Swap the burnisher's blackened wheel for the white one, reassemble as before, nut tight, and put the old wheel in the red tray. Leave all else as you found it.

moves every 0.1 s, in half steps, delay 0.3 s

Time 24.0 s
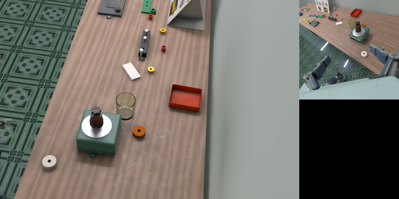C550 R388789470556567549564503423138e292716497

hold
B502501500
B506505500
B511510500
B517515500
B523520500
B528524500
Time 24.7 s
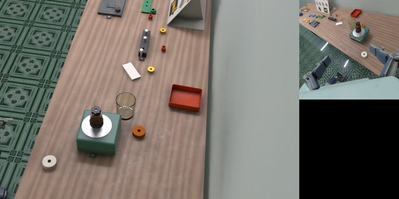C550 R390788472556567549564503423138e295716499

B532528500
B535531500
B537533500
B540534500
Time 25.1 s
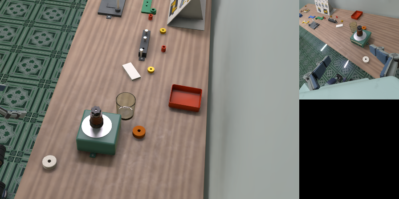C550 R404789484556567549564503423138e307716509

B541536500
B542537500
B542537500
B541535500
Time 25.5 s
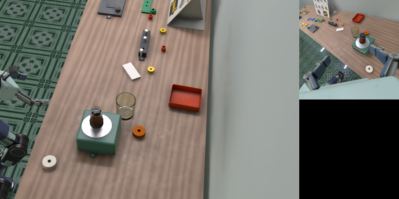C550 R420789497556567549564503423138e324716524

B539533500
B536531500
B532528500
B528524500
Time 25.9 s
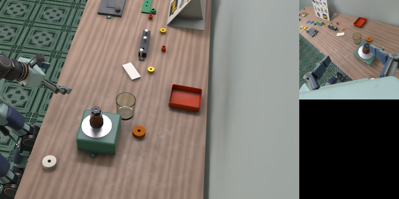C550 R440789514556567549564503423138e343716539

B524521500
B519517500
B513512500
B508507500
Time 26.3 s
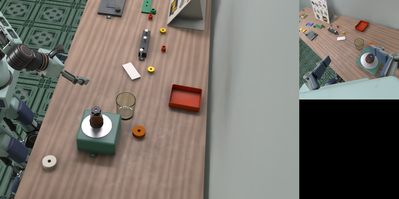C550 R451789523556567549564503423138e356716550

hold
hold
hold
hold
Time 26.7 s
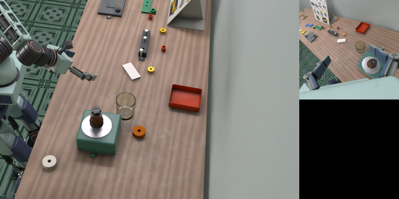C550 R456789527556567549564503423138e360716554

hold
R507510490500508512460
R511520479497516527460
R518532469495526540460
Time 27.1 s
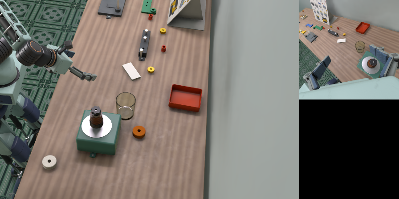C550 R455789526555568548563503423138e360716554

R521538461493534548460
R523540458491538549460
R524540456487542549460
R524542456484544547469
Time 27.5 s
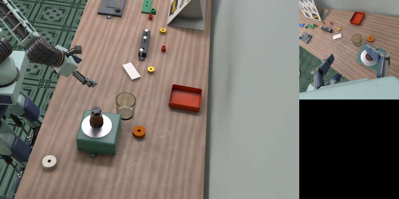C550 R459796519540584535542517411097e366716551

R523540458481546543500
R521540457479546539500
R520536458477544535500
R516528468481536526500
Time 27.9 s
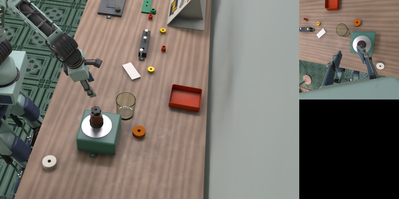C550 R465805510517597515505514401058e381719548

R510520481486524517500
R505510489492512509500
hold
hold
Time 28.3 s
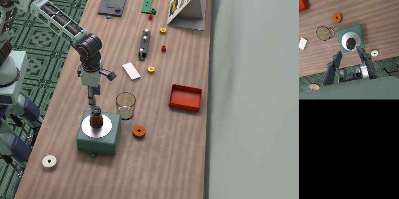C550 R468810503501600500480500402058e394723548

hold
R500520500500504500496
R502540501500508500500
R502550501501510498500
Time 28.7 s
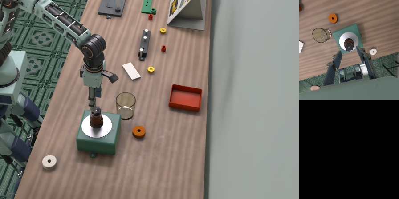C550 R468811503501600500479500402058e395724548

R499550502499510497500
R500542500498508499500
R502530501500506500500
R500516500
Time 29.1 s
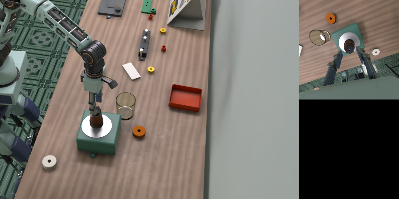C550 R468820503501600500473500404054e397725548

hold
hold
R500498500500500500460
R500500500500500500460
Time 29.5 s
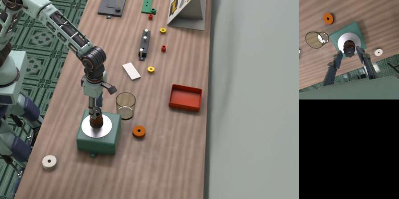C550 R468824503501600500470500405054e398725548

R500500500500500500460
R500500500500500500460
R502500501500500500490
R502500501500500500490
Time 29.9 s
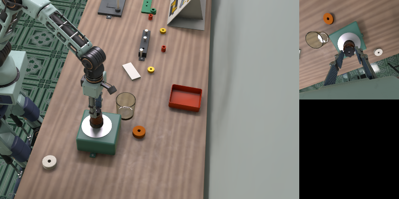C550 R468824503501600500470500405038e398725548

R502500501500500500490
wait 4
R502500501500484500500
R502500501500462500500
R502500501500430500500
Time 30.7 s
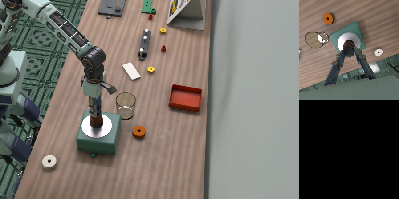C550 R468824503501600500470500405037e398725548

R502500501500404500500
R502500501500390500500
R502500501501390498500
R502500501501390498500
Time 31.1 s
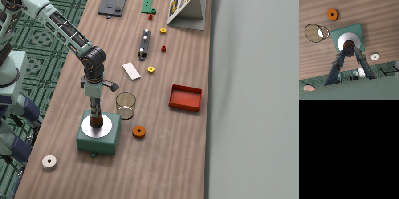C550 R468824503501600500507499400037e397725546

R502500501500390500500
R502500501500392500500
R502500501501390498500
R502500501501392498500
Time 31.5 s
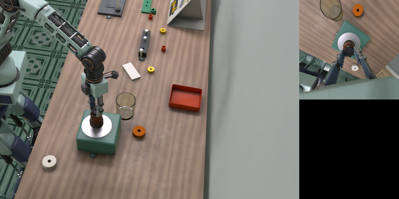C550 R468824503501600499578499437037e396725543

R502500501500392500500
R502500501500392500500
R502500501503390499500
R502500501503392499500
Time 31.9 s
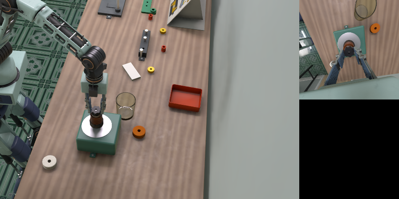C550 R468824503501600499599499515037e394725541

R502500501500392500500
R502500501501394498500e489500481
R502500501501392498500
R502500501501392498500
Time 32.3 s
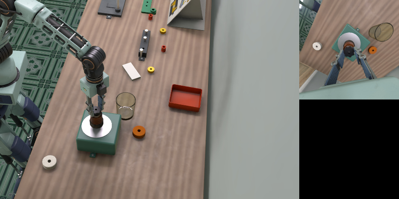C550 R468824503501600499556500583037e393725538

R502500501500392500500
R502498501500392500500
R502498501501390498500
R502498501501390498500
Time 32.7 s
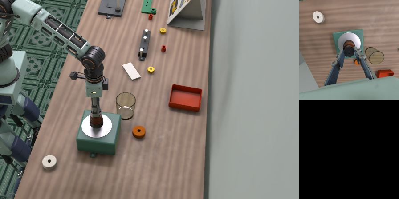C550 R468824503501600499468501595037e391725535

R502498501500392500500
R502498501500390500500
R502498501500390500500
R502498501500392500500
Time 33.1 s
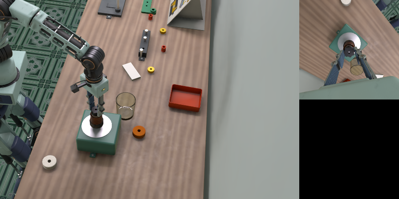C550 R468824503501600499413501550037e390725532

R502498501500394500500
R502498501500392500500
R502498501500394500500e490506475
R502498501500410500500
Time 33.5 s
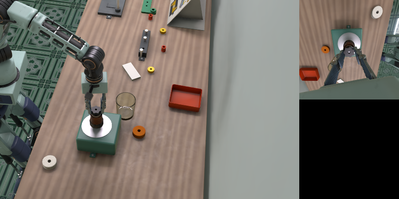C550 R468824503501600499408501461037e389726528

R502498501500430500500
R502498501500462500500
R502498501500488500500
hold
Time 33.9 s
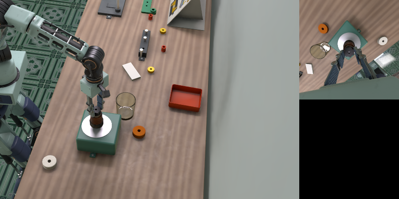C550 R468824503501600499448500414037e387727524

hold
R502498501501528498511
R502498501500558500500
R502498501500584500500
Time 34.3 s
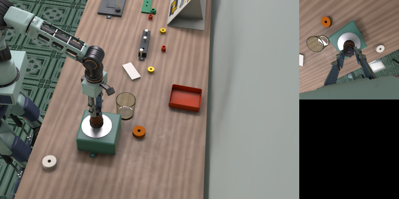C550 R468824503501600499459500409037e387727523

R498502499500600500500
R498502499500606500500
R500500500500608500500
R500500500500610500500
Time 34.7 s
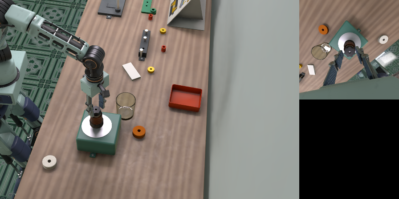C550 R469824503501600500415501447048e388726527

R498500499499606502500
R498500499501606503500
R500500500500608500500
R500500500500608500500
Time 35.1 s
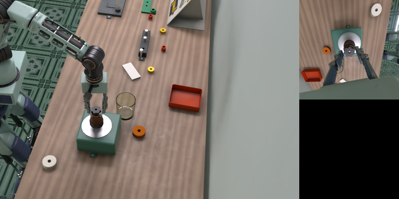C550 R469824503502600499401502516048e390725531

R500500500500608500500
R500500500500608500500
R500500500500606500500
R500500500500608500500
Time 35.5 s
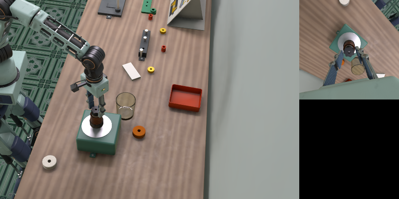C550 R469824503501600500453501588048e391725535

R500500500500608500500e504500505
R500500500500606500500
R498500499500608500500
R500500500500606500500
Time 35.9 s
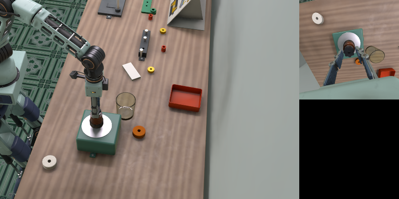C550 R469824503501600499522500598048e392725537

R500500500500608500500
R500500500502608501500
R500500500500608500500
R502502501500606500500
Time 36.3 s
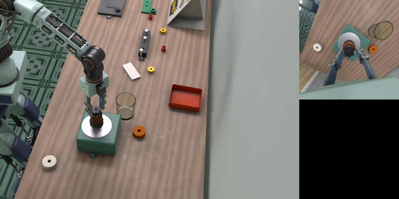C550 R468824503501600499591499541048e394724540

R500500500500608500500
R500500500500606500500
R500500500500606500500
R500502500500606500500
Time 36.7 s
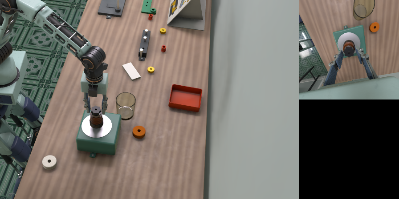C550 R469824503501600500592499461048e395725543

R500500500500606500500
R500500500500608500500
R500500500500606500500
R500500500500588500500e504502505
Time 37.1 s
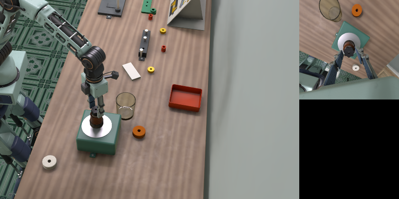C550 R469824503502600500536499407048e397725546

R500500500499562502460
R500500500500510500460
R500500500500458500460
R500500500500422500462
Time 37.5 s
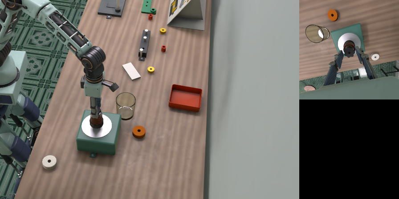C550 R469824503502600500475500403048e398725548

R500500500500402500500
R500500500500394500500
R500500500500392500500
R500500500500392500500
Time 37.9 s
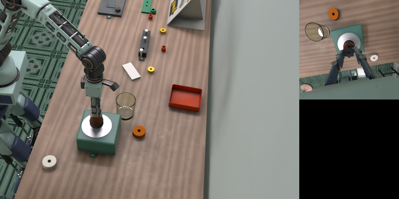C550 R469824503501600499511499401038e397725546

R500500500500392500500
R500500500500392500500
R500500500500392500500
R501500498500392500500
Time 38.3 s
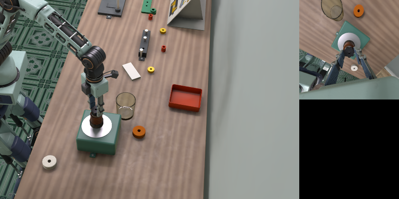C550 R468824503501600499580499440037e396725543

R501500498500394500500
R501498498500392500500
R501498498500392500500
R501498498500390500500
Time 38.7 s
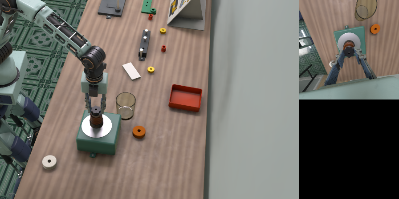C550 R468824503501600499596499527037e394725541

R503498499500392500500
R503498499500394500500
R503498499500394500500e492502480
R503498499501392498500
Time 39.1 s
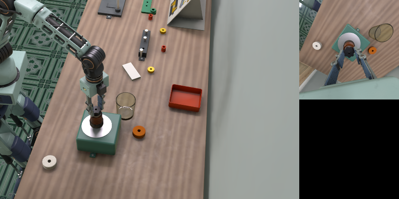C550 R468824503501600499545500589037e393725538

R503498499501392498500
R502498501500392500500
R502498501500392500500
R502498501501394498500
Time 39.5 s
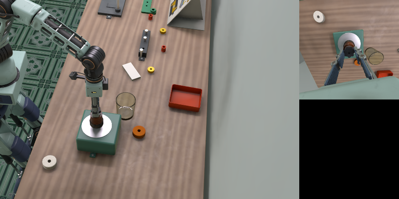C550 R468824503501600499466501594037e391725534

R502498501501394498500
R502498501500392500500
R502498501500392500500
R502496501500392500500
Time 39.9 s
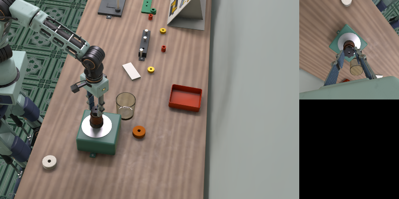C550 R468824503501600499413501549037e390725531

R502496501500392500500
R502496501500390500500
R502496501500394500500
R500494500500410500500
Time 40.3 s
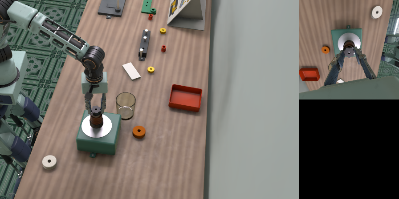C550 R468824503501600499404501470037e388726528

R500494500500430500500
R500494500500462500500
hold
hold
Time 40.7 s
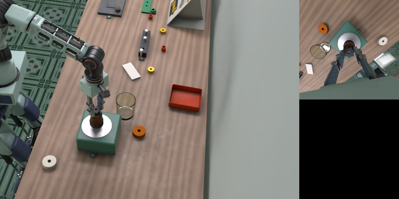C550 R468824503501600499453500411037e387727525

R500500500500500500500
hold
hold
hold
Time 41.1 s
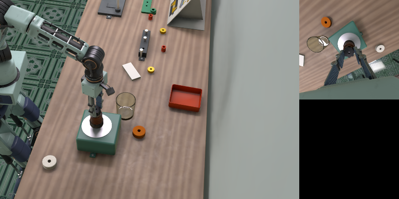C550 R468824503501600499458500409037e387727524

R500496500500528500510
R500494500500558500500
R500496500500582500500
R497500501500598500500
R500500500500606500500
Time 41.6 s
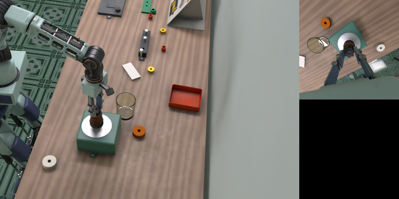C550 R469824503501600499445500417041e388726526

R500500500500608500500
R500502500500606500500
R500502500500608500500
R500500500500608500500
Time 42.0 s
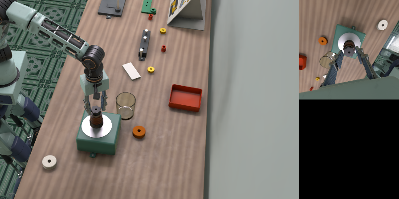C550 R468823503501600499403501475048e389725530

R499500502502608501500
R498500499502608501500
R500500500500608500500
R500500500500608500500
